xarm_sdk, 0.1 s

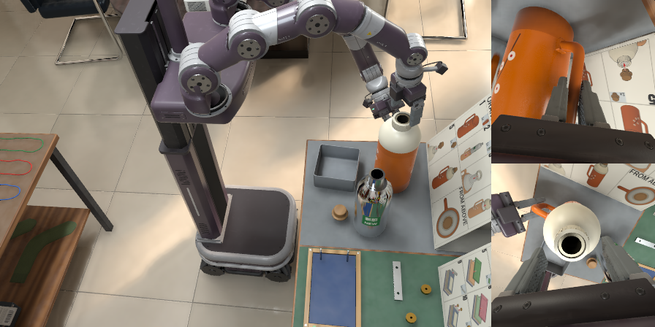R 596 -92 340, 7 2 -100, 52 -85 2, 80. L 608 10 130, 45 -64 -62, 82 58 -1, 19. Base. Camera 423 -1042 1344, -20 58 -79, 98 16 -13
right.set_servo_cartesian([595.6, -91.7, 340.1, 178.9, -3.8, 31.5])
right.set_gripper_position(723)
left.set_servo_cartesian([608.0, 9.5, 130.4, -179.5, 51.5, 125.7])
left.set_gripper_position(176)
base.move(0.0, 0.0, 0.0)

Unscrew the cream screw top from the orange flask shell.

right.set_servo_cartesian([593.7, -89.8, 326.1, 179.0, -1.3, 31.5])
left.set_servo_cartesian([608.3, 9.6, 130.1, -179.5, 51.6, 125.9])
left.set_gripper_position(65)
